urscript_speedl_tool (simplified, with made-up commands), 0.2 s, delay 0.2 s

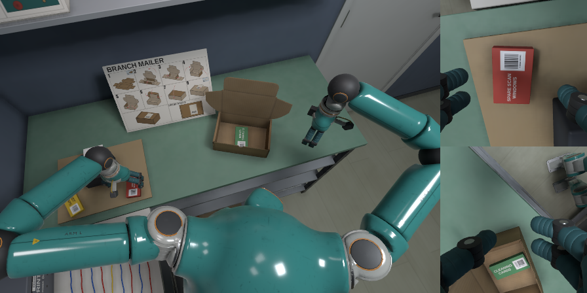R 316 694 402, 0 100 -1, -44 0 -90, 31, tips 0 -24 145, 12 23 147, -12 24 147. L -335 859 281, 0 100 0, -99 0 -12, 81, tips 0 49 145, 12 -49 147, -12 -48 147. Base. Camera 959, 1 89 46, 100 -1 0

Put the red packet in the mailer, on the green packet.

right: speedl(in_tool([0.000, 0.000, 0.000, 0.00, 0.00, 0.00]), a=5)
right: rq_move(193)
right: set_thumb([0.000, 0.000, 0.000])
right: set_index([0.000, 0.000, 0.000])
right: set_middle([0.000, 0.000, 0.000])
left: speedl(in_tool([-0.056, -0.004, 0.152, 0.00, 0.00, -0.09]), a=5)
left: rq_move(113)
left: set_thumb([0.000, -0.016, 0.000])
left: set_index([0.000, 0.011, 0.000])
left: set_middle([0.000, 0.013, 0.000])
set_base([0.000, 0.000, 0.00])
